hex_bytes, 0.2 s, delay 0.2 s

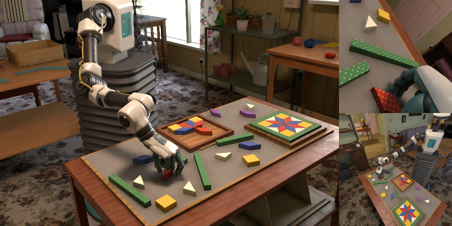R -38 623 938, 0 100 0, 94 0 -33, 41, tips 15 19 124, 23 75 125, 7 75 126, -10 41 66, -22 39 60. Base. Camera 656, -2 41 91, 100 5 0

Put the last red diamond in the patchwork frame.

7FD802809800800800D0C7FF87580080078C800800786800800800800800800800800800800
